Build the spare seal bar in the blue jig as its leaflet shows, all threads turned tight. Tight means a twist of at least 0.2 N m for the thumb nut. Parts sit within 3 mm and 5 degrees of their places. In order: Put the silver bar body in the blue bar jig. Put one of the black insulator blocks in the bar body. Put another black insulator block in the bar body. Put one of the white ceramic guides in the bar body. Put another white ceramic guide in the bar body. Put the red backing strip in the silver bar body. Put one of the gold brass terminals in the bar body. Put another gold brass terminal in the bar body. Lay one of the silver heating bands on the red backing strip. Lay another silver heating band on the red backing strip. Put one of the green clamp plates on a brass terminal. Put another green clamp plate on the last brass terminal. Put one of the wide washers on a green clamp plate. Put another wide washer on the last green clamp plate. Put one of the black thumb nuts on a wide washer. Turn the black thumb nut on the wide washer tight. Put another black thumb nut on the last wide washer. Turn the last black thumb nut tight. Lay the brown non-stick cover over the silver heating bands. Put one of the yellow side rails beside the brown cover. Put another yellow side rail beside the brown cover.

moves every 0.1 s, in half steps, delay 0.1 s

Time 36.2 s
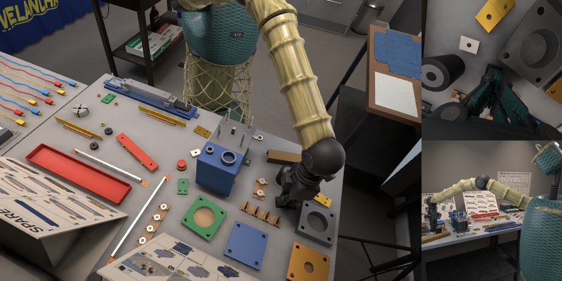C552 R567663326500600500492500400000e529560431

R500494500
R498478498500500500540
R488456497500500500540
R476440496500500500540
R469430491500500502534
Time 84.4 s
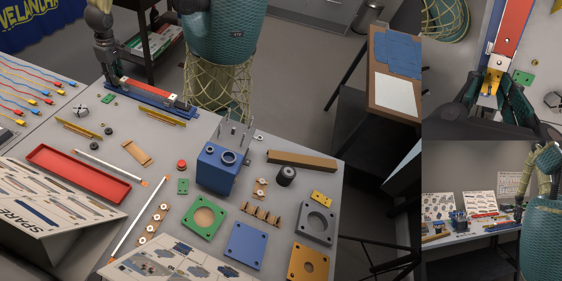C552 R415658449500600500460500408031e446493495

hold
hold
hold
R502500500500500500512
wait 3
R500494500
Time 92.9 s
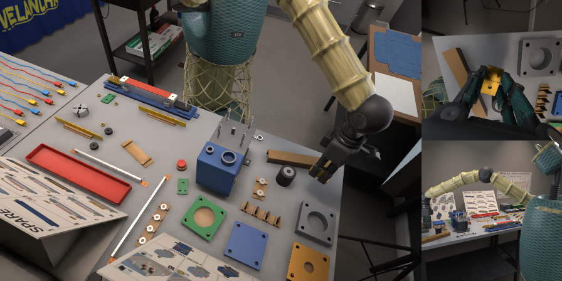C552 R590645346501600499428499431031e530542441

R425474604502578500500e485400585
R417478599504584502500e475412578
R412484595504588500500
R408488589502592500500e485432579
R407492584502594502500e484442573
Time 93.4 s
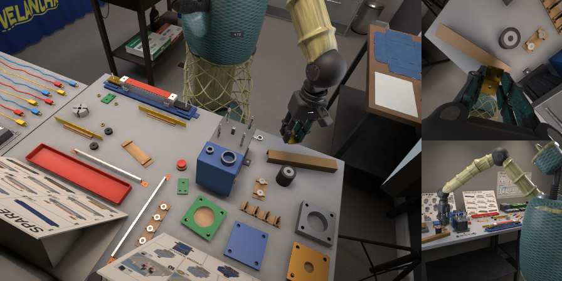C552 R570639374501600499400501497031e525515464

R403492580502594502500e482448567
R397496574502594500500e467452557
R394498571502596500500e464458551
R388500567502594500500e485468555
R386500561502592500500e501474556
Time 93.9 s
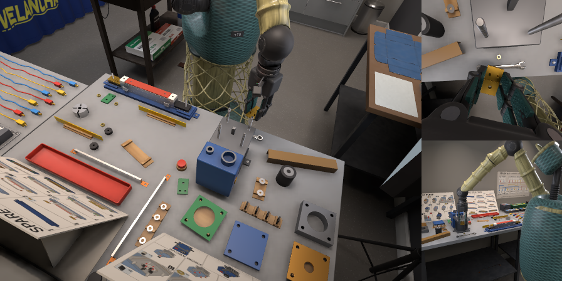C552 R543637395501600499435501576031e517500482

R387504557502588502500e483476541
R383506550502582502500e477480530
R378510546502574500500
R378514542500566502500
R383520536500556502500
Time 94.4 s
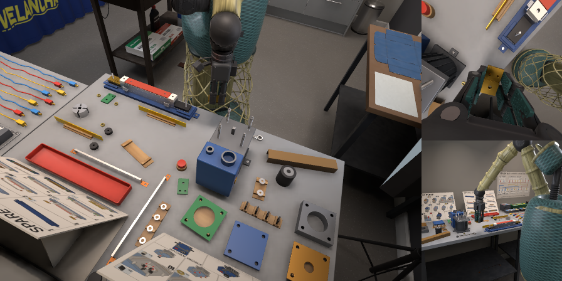C552 R515639409501600499502501600031e512494493

R389526531502544502500
R410532524502526502500
R438536519
R471524512
R492508505
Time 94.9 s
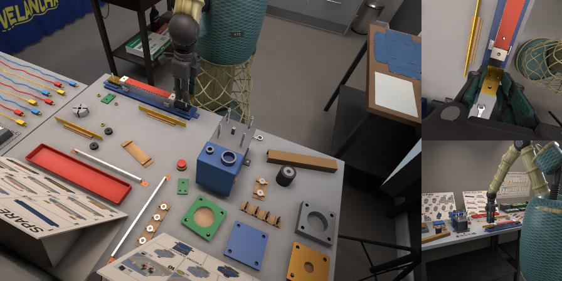C552 R485647418501600500540500592031e504493489

R498500500
hold
hold
hold
R502500500
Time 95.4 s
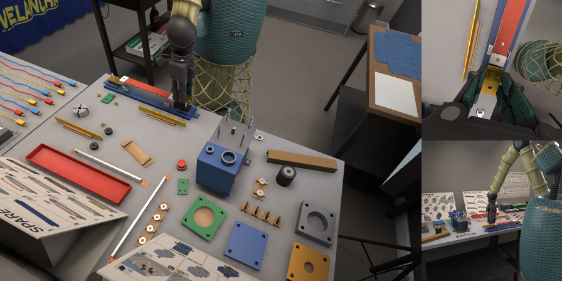C552 R484648419500600500540500592031e504494488

R506504499
R506506499
R502506498
R498506500
R498506502
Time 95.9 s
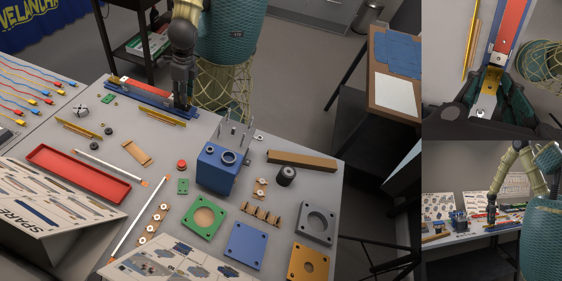C552 R485649418500600500540500592031e505494487

R500508502
R502514500
R502514498
R502510498
R502508500
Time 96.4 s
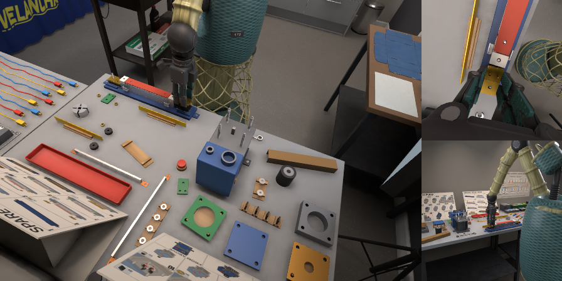C552 R485652419500600500540500592031e504495484

R502510500
R502510500
R502510500
R502510498
R502510498
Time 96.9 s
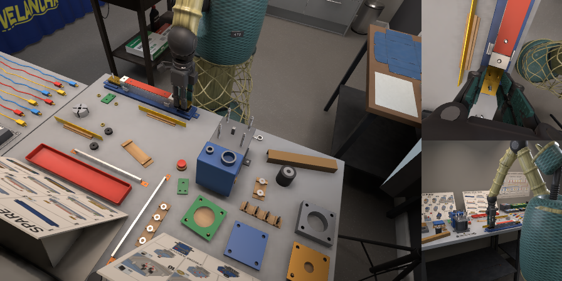C552 R485655419500600500540500592031e504497482

R502510498
R502510500
R502508500
hold
hold
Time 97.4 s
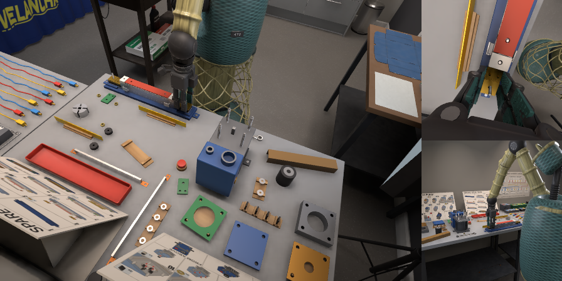C552 R485657419500600500540500592031e503498479

R500498500
hold
hold
hold
R502500500500500500512
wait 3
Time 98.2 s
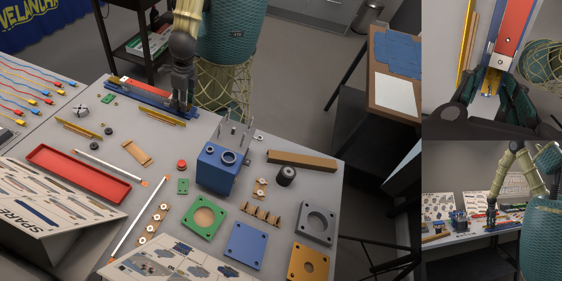C552 R485657419500600500540500592044e503498479

R500496500
R500482500
R499464492500500500486
R493448467
R487444437500496500500
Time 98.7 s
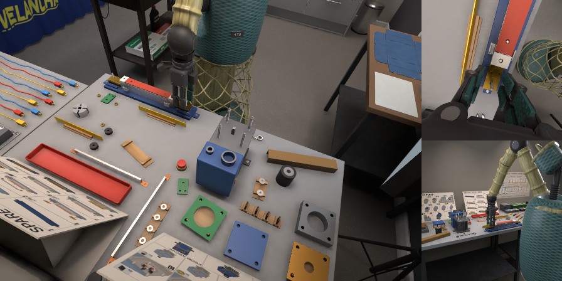C552 R484652417500600500540500592031e504496482

R480456406500478500500
R476470386500460500500
R474482377500446500500
R476490376500436500500
R478496376498426500500e414538425
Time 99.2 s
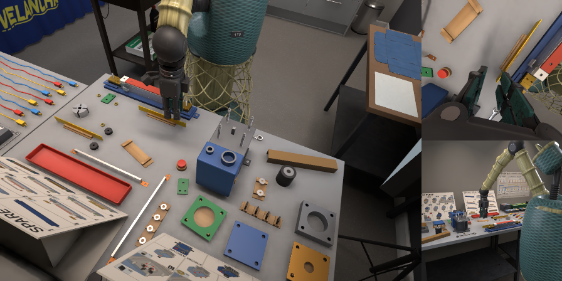C552 R478642389500600500508500600030e496499475

R479502374498420500500e408544424
R479508374498420500500e412556422
R481512374498420500500
R482518376498422500500
R482524378498428500500
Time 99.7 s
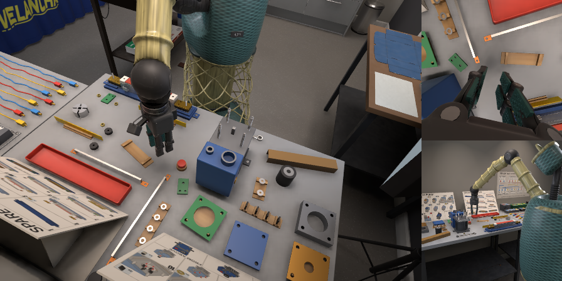C552 R472643354500600501438500579030e474513453

R484532382498438500500
R487538393498450500500
R493544419496466500500
R498540450496482500500
R500520480498492500500
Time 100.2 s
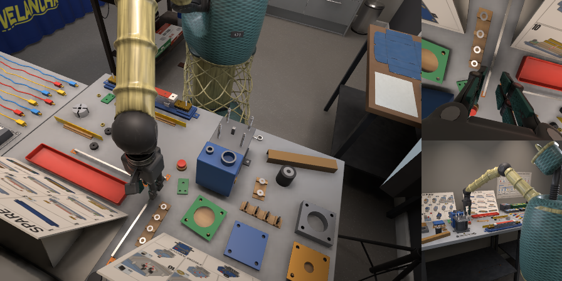C552 R468653327500600501409500542030e463536433

R502504496
hold
hold
R502500500
hold
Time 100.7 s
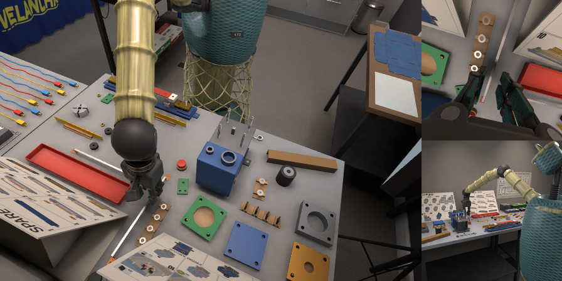C552 R468655326500600500409500541030e463540431

hold
R504500500
hold
hold
hold
R500512502500502500500
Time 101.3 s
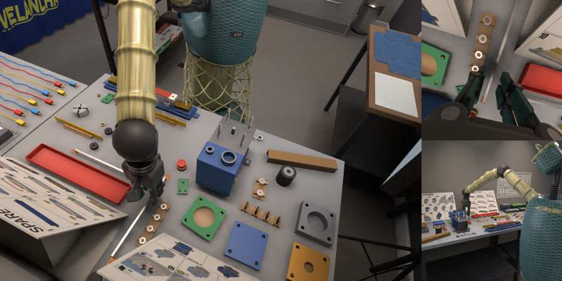C552 R469655325500600500409500541030e463540431

R500524502
R500528500500502500500
R500522500
R502512502
R502502502
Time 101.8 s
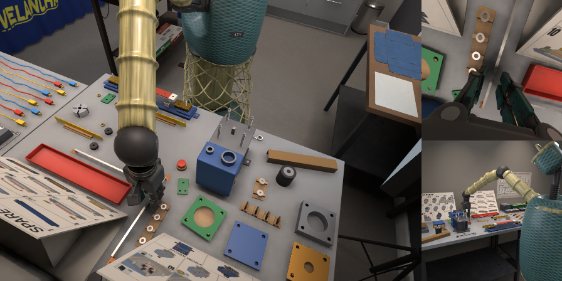C552 R468660325500600500409500542030e463542429

hold
R500498500500500500470
hold
hold
hold
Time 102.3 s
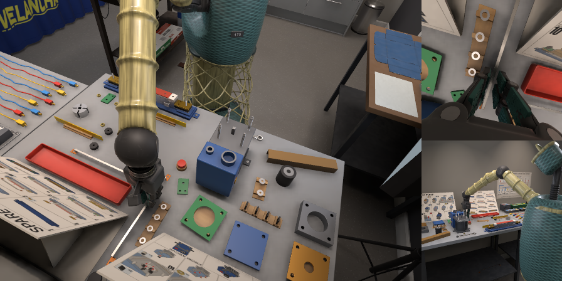C552 R468661326500600500409500542004e463542429

hold
hold
R500478500
R502458500
R502464502
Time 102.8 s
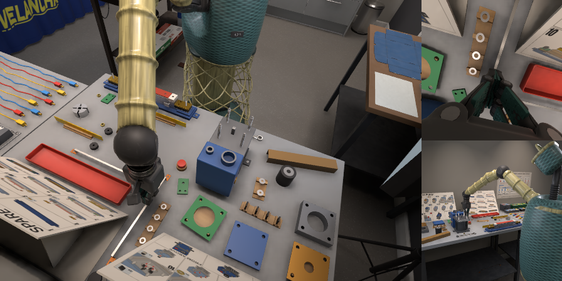C552 R468659325500600500409500542000e463542430

R502486502
hold
hold
hold
R502498502500500500522
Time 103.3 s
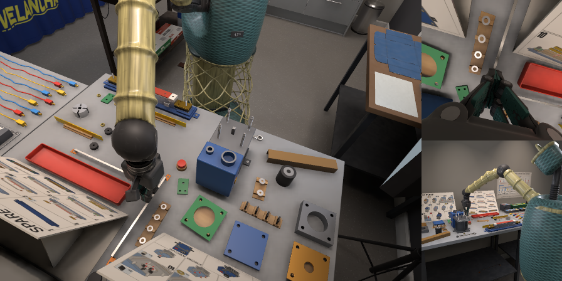C552 R468655326500600500409500542000e463540431

hold
R500500500
hold
hold
hold
R502514500
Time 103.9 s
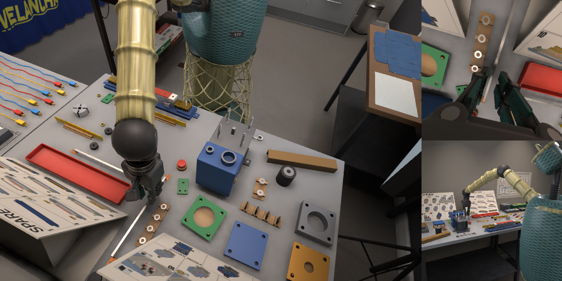C552 R468655326500600500409500542022e463540431

R500528500
R500532500
R500524502
R502512502
hold
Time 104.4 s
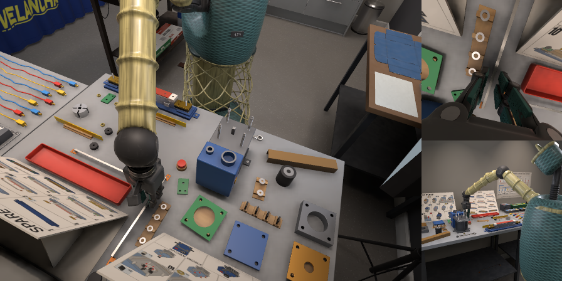C552 R468661326500600500409500542022e463542429

hold
R500498500500500500478
hold
hold
hold
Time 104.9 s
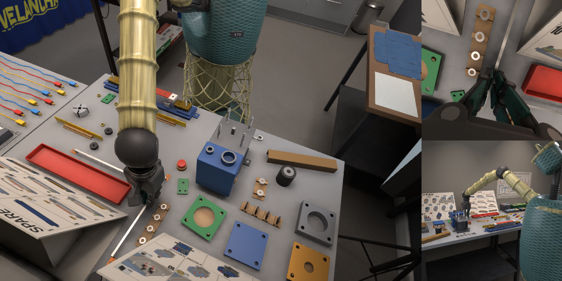C552 R468661326500600500409500542008e463543429

hold
hold
R513474511
R524448528
R535436557
R539444584
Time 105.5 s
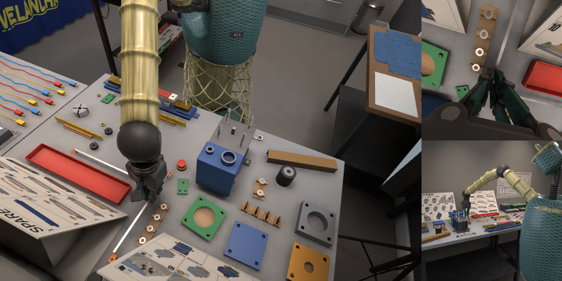C552 R471656328500600500409500542005e465538432

R534456601
R527466611502502500500
R516474616502510500500e504424575
R508478619502520500500e508430577
R500480618502538500500e524434578
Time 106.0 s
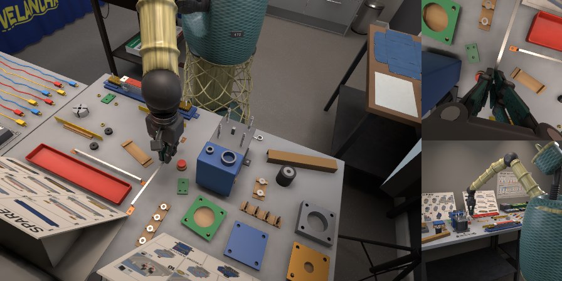C552 R479645355500600499411500545005e468515451

R494482618502556500500
R488484617502572500500
R478488617502582500500
R470490616502586500500
R466492616502588500500
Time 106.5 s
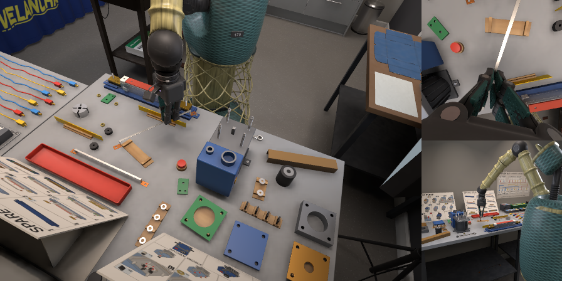C552 R476640387500600499448501585005e479499473

R460498613502586500500
R455504609502582500500e545478556
R451514602502572502500e531484543
R454524592502558502500e518490526
R466536567500538500500e506500501
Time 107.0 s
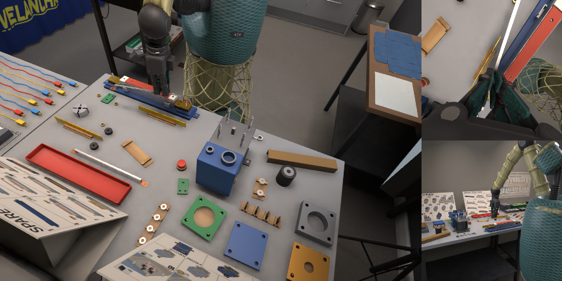C552 R465641417500600499521501598005e491491490

R479540540500520500500e496506482
R488528519502508502500e497506484
hold
hold
hold
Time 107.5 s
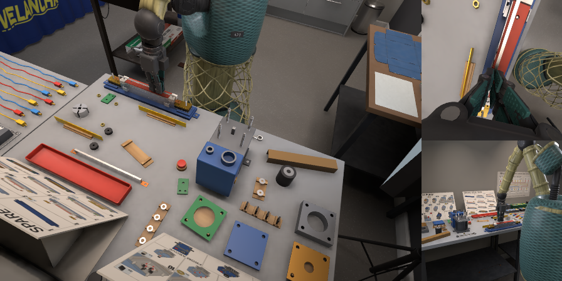C552 R460649427500600500540500592005e490492489

hold
hold
hold
R500500500
hold
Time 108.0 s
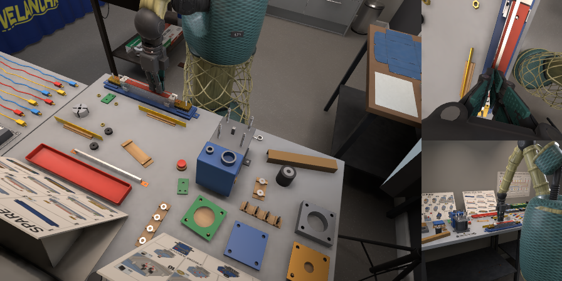C552 R460648427500600500539500592005e490491489

hold
hold
hold
R502504500500502500500
R502508500
R502508500
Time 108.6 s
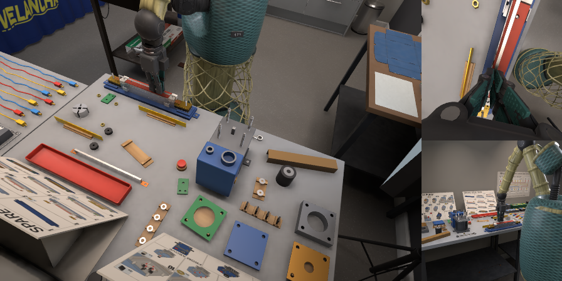C552 R460649427500600500540500592005e490492488

R502506500
R500504500
R500504500
R500504500
R502504500
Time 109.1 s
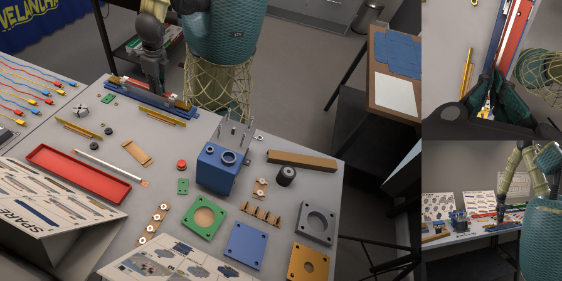C552 R460651427500600500540500592005e490492486

hold
hold
R500500500
hold
R500500500500500498510
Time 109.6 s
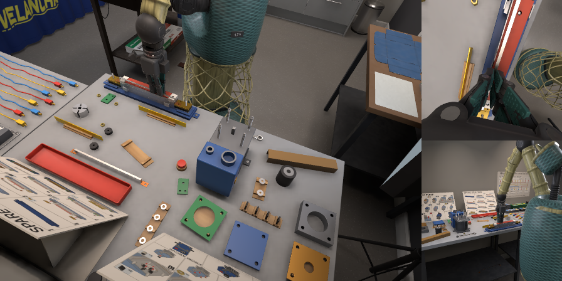C552 R460651427500600500540500592005e490493486

R500500500500500500504
R500496500500500500505
R499476488
R493454469
R485452439
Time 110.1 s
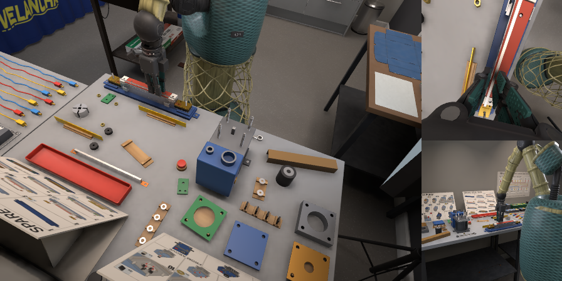C552 R460648425500600500540500592014e490492487

R480464408
R475482388
R474492383
R473496387e480536428
R473502387e476540428
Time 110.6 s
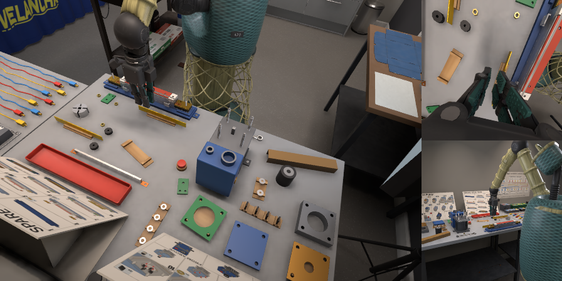C552 R454640398500600500540500592014e490497477

R474510385e478548424
R474516385e478552424
R475520388e476556424
R475526390e476562424
R475534396e476566426
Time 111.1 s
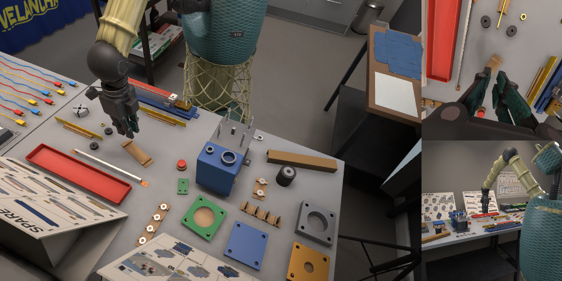C552 R446644368500600501540499592014e484510456

R478542404e476568432
R484546428
R490542455
R498524480
R500508496
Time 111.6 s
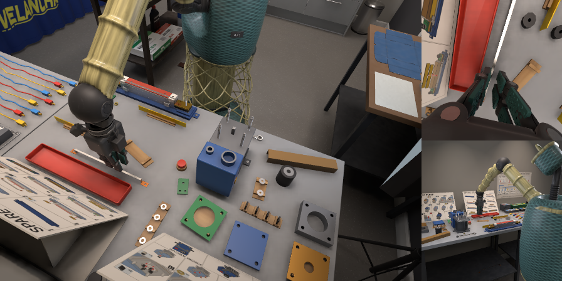C552 R441655348500600501540499591015e479527439

hold
hold
hold
hold
R502498502
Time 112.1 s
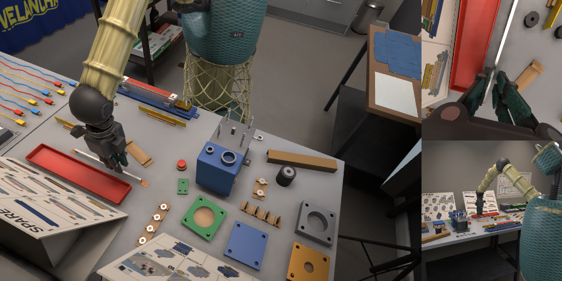C552 R441655348500600500540500592015e478528439

hold
R502498500
hold
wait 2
R502502502
R500506502
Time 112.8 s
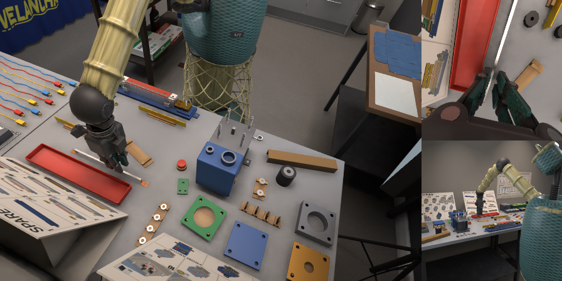C552 R441655348500600500540500592015e478528439

R500510500
R500512500500502500500
R500512500
R502510502
R502510502
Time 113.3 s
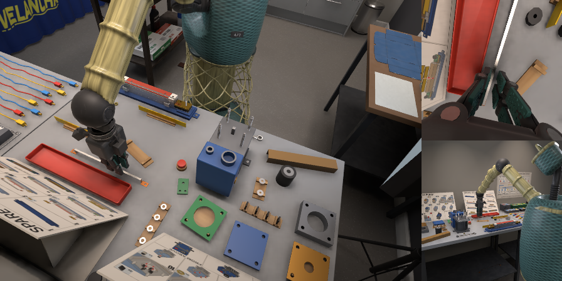C552 R441658348500600500541500591014e478529438

R500510500
R500512500
R500510500
R500506500
R502502500
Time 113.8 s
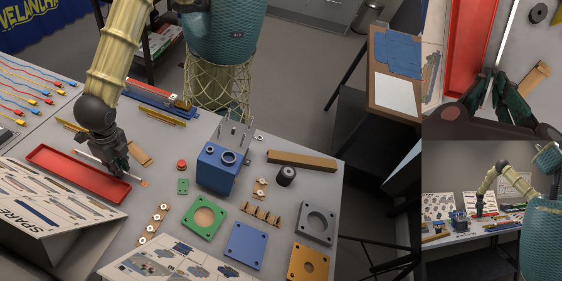C552 R441661348500600500541500591014e478531437

R502500502
hold
hold
hold
R500500500500500500485
hold
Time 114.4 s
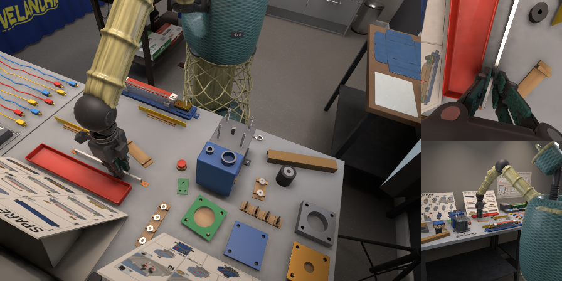C552 R441661348500600500541500591014e478531436

hold
hold
R502498500
hold
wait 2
R505472516
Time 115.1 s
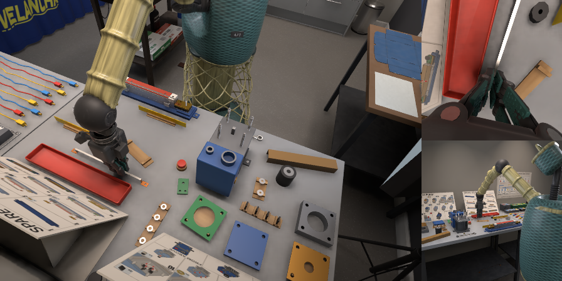C552 R441661348500600500541500591005e478531436

R509448537
R516438570
R522444596
R525454608
R526464615
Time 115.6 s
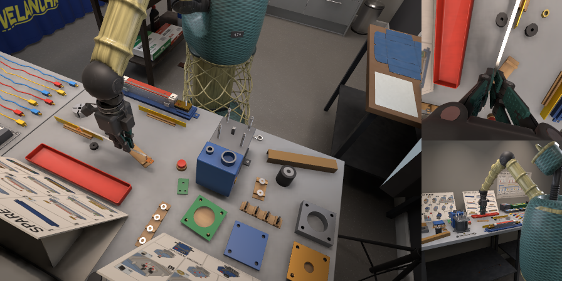C552 R445649364500600499541501591005e482517449

R528472617
R528476619504498500500e519442580
R528480619
R530486619
R532492619
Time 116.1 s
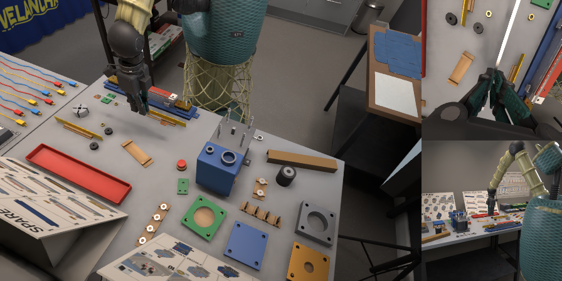C552 R452642396500600499540501592005e488500471

R530498617
R528508615
R527518607
R521528582e495486530
R514534553
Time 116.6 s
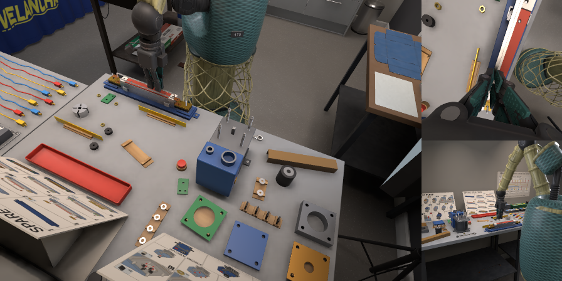C552 R460644427500600499540501592005e493491491

R508524525
hold
hold
R500498500
hold
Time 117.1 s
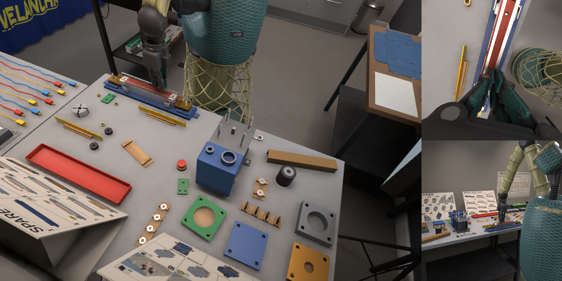C552 R462648432500600500540500592005e491490491

hold
R500500500
hold
hold
R500502500
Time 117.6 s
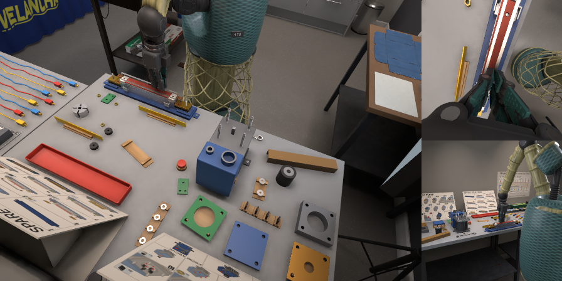C552 R461648431500600500540500592005e491490491

R500506500
R502508498
R502506498
R500506500
R500506502
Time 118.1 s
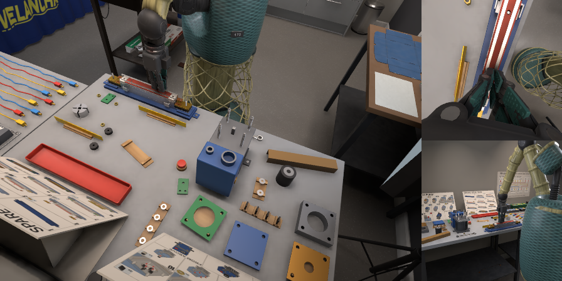C552 R462650431500600500540500592005e490491489

R500506500
R500506500
hold
hold
hold
